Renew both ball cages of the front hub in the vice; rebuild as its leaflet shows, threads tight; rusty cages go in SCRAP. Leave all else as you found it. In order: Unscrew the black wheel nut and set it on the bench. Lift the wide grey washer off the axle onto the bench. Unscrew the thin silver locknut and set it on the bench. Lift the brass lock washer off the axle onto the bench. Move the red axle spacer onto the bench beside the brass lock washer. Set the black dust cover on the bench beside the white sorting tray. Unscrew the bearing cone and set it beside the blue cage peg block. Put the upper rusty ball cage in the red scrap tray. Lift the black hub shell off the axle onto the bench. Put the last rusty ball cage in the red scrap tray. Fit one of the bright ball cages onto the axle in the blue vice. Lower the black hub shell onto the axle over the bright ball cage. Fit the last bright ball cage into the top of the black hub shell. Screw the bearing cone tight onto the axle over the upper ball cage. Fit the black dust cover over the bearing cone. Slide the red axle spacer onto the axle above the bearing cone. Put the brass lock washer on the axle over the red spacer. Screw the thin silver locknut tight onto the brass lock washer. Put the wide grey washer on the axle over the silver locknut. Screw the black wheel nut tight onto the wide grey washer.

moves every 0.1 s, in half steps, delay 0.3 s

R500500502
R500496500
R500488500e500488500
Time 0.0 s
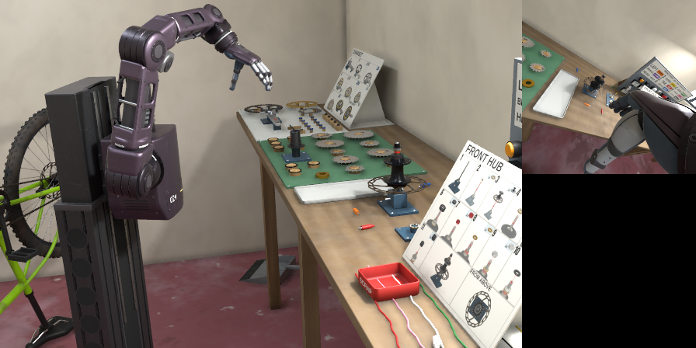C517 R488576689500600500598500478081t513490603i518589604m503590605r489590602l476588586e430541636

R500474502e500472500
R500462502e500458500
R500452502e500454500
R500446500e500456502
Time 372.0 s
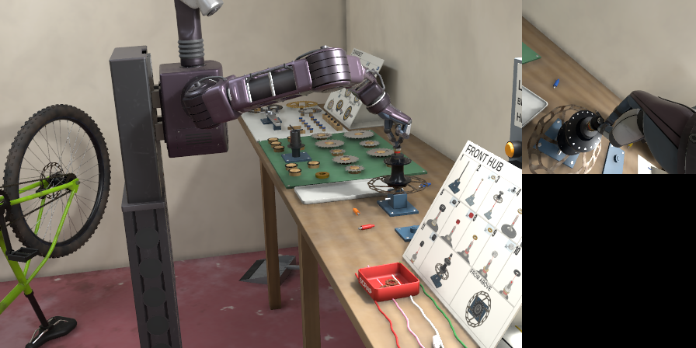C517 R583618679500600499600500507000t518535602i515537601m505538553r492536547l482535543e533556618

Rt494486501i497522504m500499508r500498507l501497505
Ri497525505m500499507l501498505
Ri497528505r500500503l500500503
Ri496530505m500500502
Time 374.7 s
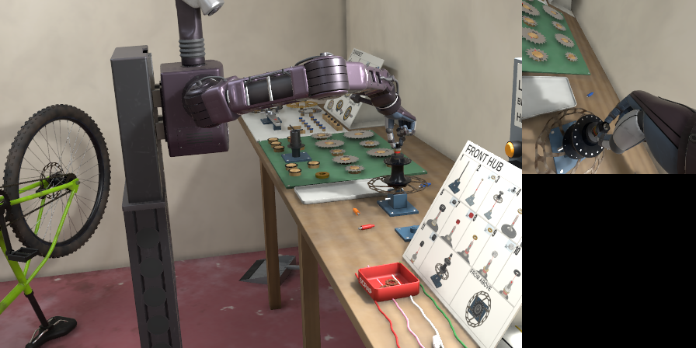C517 R583618682500600500570501571009t513524604i513555605m505537562r492534555l482532550e531559612

R498498501500506500500t503525488i505474487m500500497l501501498
R498498501500530500500t503525488r500500498
R498498501500554500500m500500497r500500498l500500498
R497498499500566500500r500500498l500500498
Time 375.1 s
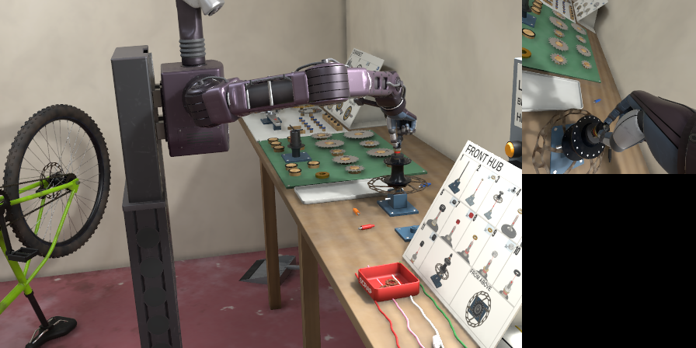C517 R583618682501600500559500581002t513529603i513550604m505537559r492534553l483533548e531563610

R499498498500570500500m500500497r500500498
R501498496500570500500e505476526
R500498494500564500500t509525488m500500498r499500498l500501498
R500498494500540500500
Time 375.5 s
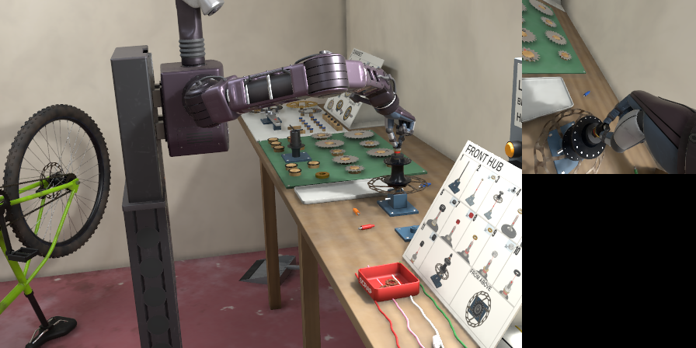C517 R583618683500600500584500555002t510529603i514550604m506537556r492534550l483533545e531559612

R500498494500518500500
Rt513526488m500501499r500501499l500501499
hold
R498498494
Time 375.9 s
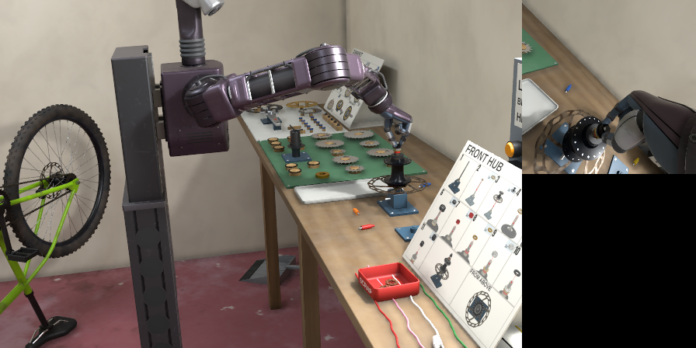C517 R583618683500600501598500522001t506529602i515549604m506537553r491534548l482534543e532555617

R498498494498512501500t513527487r500501499
R497498492498530501500
R497498492498532501500
Rt513527487r500501500
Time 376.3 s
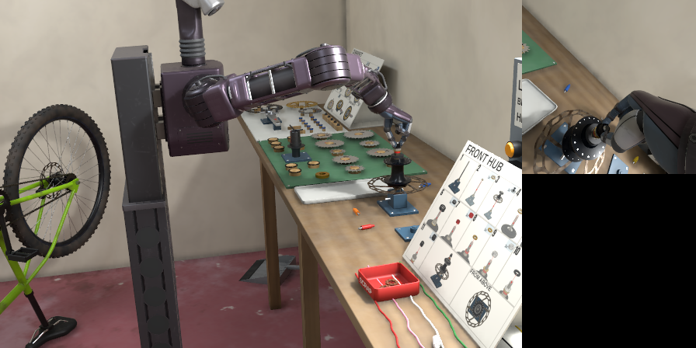C517 R583618683500600501598500521002t508529603i515549604m506538553r492535548l482535543e532555617

R495498493500506500500
Rt514527486
hold
R496500495498504501500
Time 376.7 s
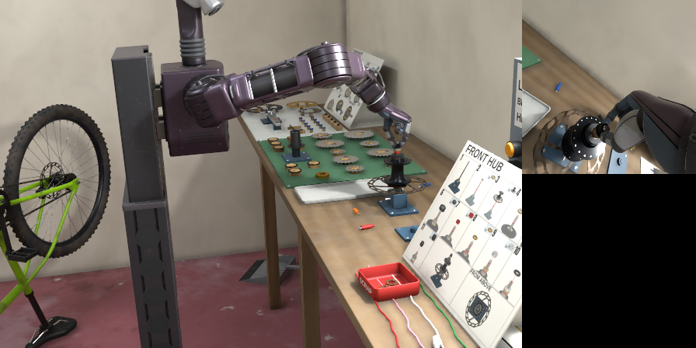C517 R583618682500600500600500505002t509529603i515549604m506538553r492536547l482535543e533555620

R496500495498516501500
R496500495498526501500
R497500497500522500500t513527486
hold
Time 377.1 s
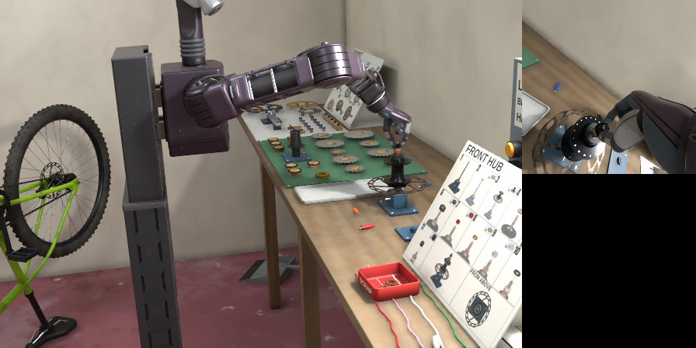C517 R583618682501600500600499503003t511528603i515550604m506538553r492536547l482535543e533555620

R496498499501502502500
Rt507526487i504480490
Rt499525488i503485491
hold
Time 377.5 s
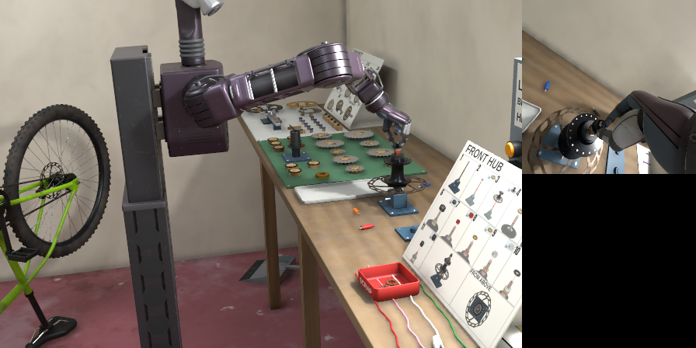C517 R583618680501600500600499491000t517530603i514546603m506538553r492536547l482535543e534555622

R505498515t498520491i502490495m500500501l500500501
Rt496507497i500503501m500498503r500499501l500500502
Rt495492501i498517505m500498506r500498505l501498506
Rt494488501i497521505m500499505r500498507l500499504
Ri497522506m500500504r500499506
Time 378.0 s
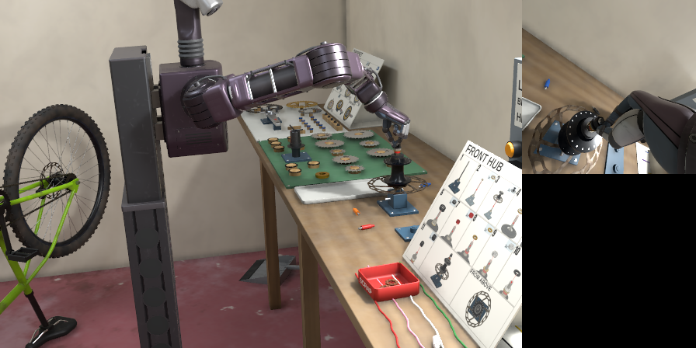C517 R582618679500600500600500491000t519532603i516537600m506538553r492536547l482535543e534555622

Ri497525506l500500501
Ri498521504m500500502r500500502l500500501
Ri500506501m500500502
Ri500497500m500501503l500500501
